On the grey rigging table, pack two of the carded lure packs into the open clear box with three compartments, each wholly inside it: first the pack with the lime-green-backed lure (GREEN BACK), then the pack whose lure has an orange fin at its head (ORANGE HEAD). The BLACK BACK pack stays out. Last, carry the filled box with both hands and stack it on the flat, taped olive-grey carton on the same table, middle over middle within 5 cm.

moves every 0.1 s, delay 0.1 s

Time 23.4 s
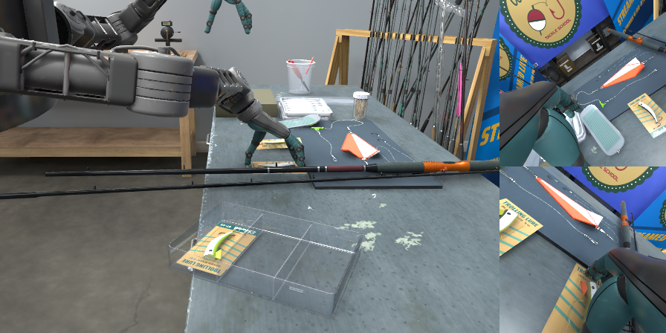C522 R511598506502600500600498506096t515481620i521610622m504612622r488613618e459532418 L479522582501600500400501496096t515512623i521394624m504394625r487393622e389530610

Rt500511504m500489502
Rt500500499i500505499m500493501r500494501
Rm500493501r500499501
Rm500498501
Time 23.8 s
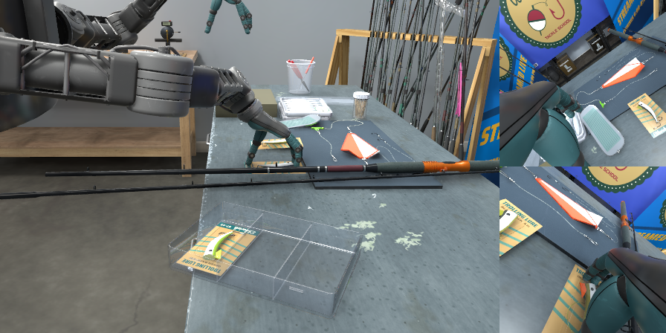C522 R511598506502600500600498506096t515483621i521604624m504602624r488602621e459532418 L479522582501600500400501496096t515512623i521394624m504394625r487393622e389530610

R499501500500500501500t500512504i500487503m500497501r500499500
Rt500521506i500481504m500496501
Rt500526506i500480503m500492501r500497500
Ri500484502r500496501
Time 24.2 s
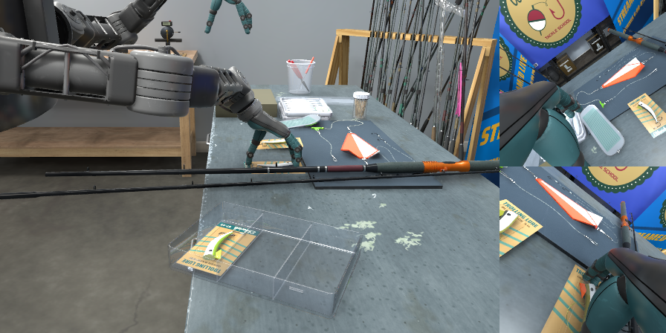C522 R511597506502600500600498506096t515484621i521601625m504602625r488602621e459532418 L479522582501600500400501496096t515512623i521394624m504394625r487393622e389530610

Rr500495501
hold
Rr500496501
hold
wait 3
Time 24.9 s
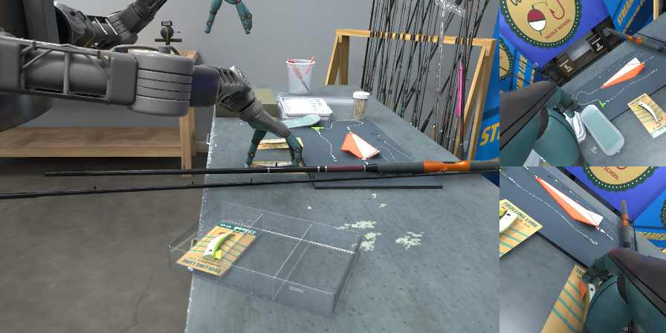C522 R511597506501600500600499506096t515484622i521601625m504601625r487601622e459532418 L479522582501600500400501496096t515512623i521394624m504394625r487393622e389530610

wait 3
R499497500
R499491500
R500480500
R501471499500501500500
R501460494500504500500e502484492
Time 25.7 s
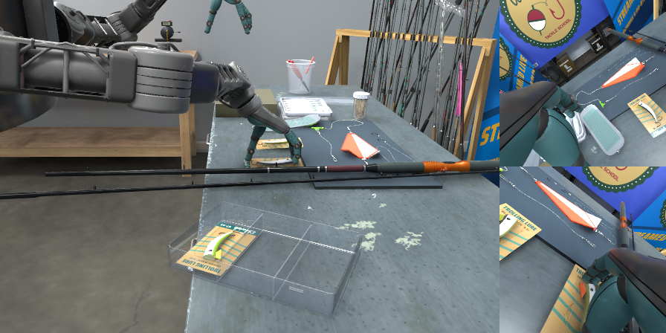C522 R510592506501600500600499506096t515484622i521601625m504601625r487601622e460528417 L479522582501600500400501496096t515512623i521394624m504394625r487393622e389530610

R499455487500508500500
R499461476499513500500i499485502r501497500
R498473469498517500500
R498485465498519500500
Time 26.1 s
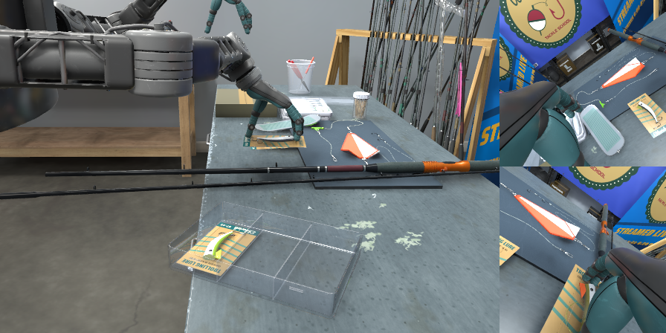C522 R510576499501600499600499492096t515484622i521601625m504601625r488601622e461521412 L479522582501600500400501496096t515512623i521394624m504394625r487393622e389530610

R498491465498519501500
R499497464498519501500
R499499464498520501500
R498500465498520501500
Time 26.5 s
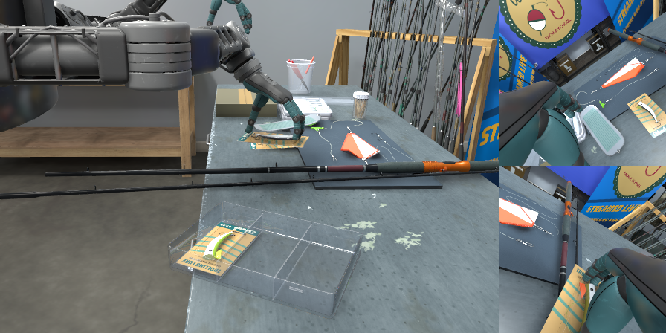C522 R510572484500600497594498465096t515484622i521601625m504601625r488601621e461520405 L479522582501600500400501496096t515512623i521394624m504394625r487393622e389530610

R498500465498520501500
R499501465498519501500e499494487
R499501465498519502500e499487489
R499500465498519502500e498480489
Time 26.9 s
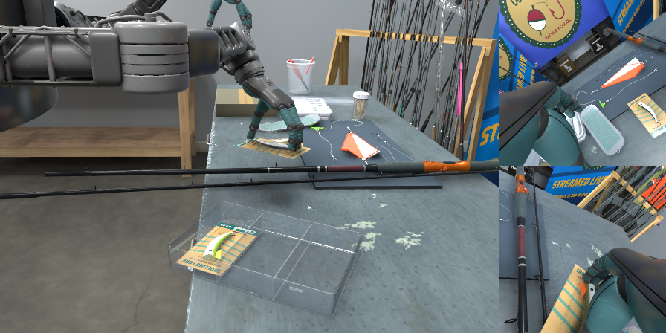C522 R509572469498600495580499440096t515484622i521601625m504601625r488601621e461517400 L479522582501600500400501496096t515512623i521394624m504394625r487393622e389530610

R498500465498519502500e497477489
R499500464498519502500e496478488
R499500464498519502500e496480490
R499501465499520502500e495478491
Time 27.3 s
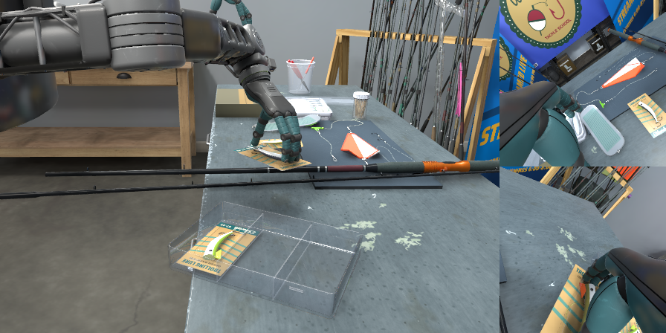C522 R508573454493600494560499420096t515484622i521601625m504601625r488601621e459508395 L479522582501600500400501496096t515512623i521394624m504394625r487393622e389530610

R498501465499520502500e495479492
R498500465499519502500e494480491
R499500464499519502500e494485489
R499500464499519502500t500525505r500496501e494487489
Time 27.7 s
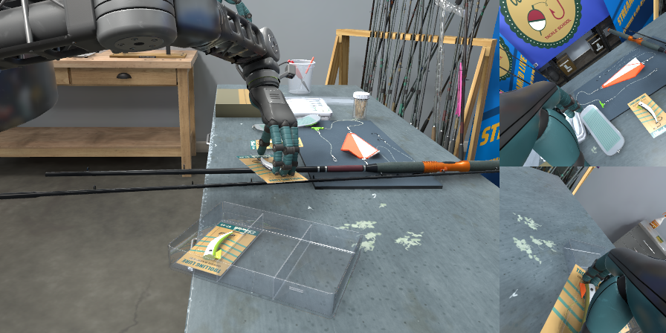C522 R507573441490599495538499408096t515484622i521601625m504601625r488601621e457502392 L479522582501600500400501496096t515512623i521394624m504394625r487393622e389530610

R499500464499519502500e495492488
R499500464500519502500e496498485
R498501464500519502500
R498501464500519502500
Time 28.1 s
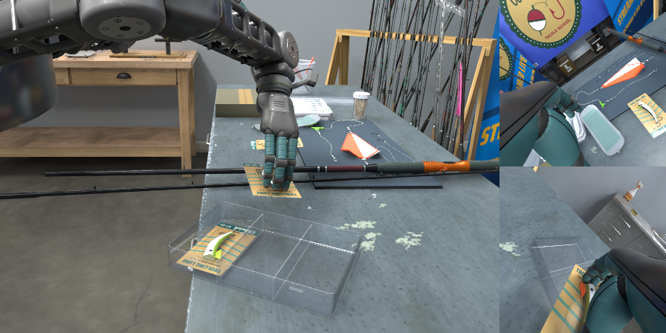C522 R507573424486599498507499400096t515484622i521601625m504601625r488601622e455499384 L479522582501600500400501496096t515512623i521394624m504394625r487393622e389530610

R498502464500519502500
R498503464500520502500
R498505464500519502500
R499509466500518502500
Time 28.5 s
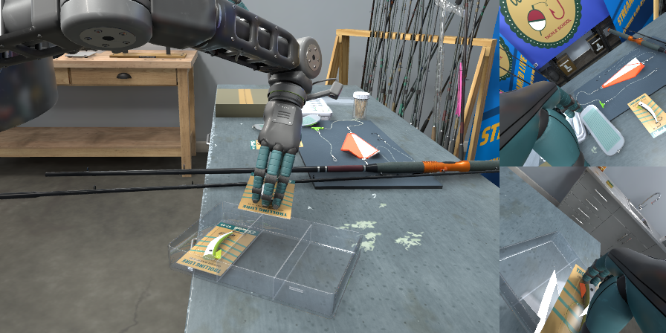C522 R506574409483599503479499402096t515484622i521601625m504601625r488601622e453502376 L479522582501600500400501496096t515512623i521394624m504394625r487393622e389530610

R499512469500516502500
R499515478500512501500
R499516486500507501500
R499510494500503500500
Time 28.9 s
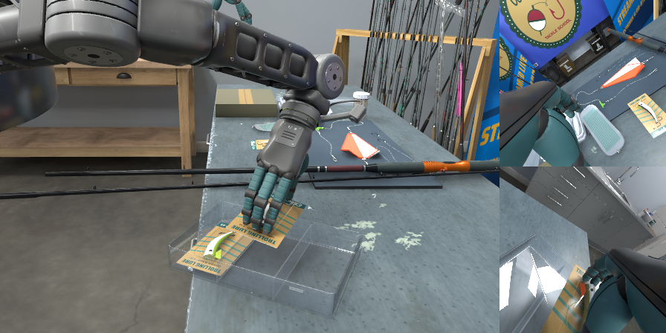C522 R506579398482598507459499409096t515484622i521601625m504601625r488601622e452506372 L479522582501600500400501496096t515512623i521394624m504394625r487393622e389530610

R500504498500501500500
hold
hold
R498506500501499501500
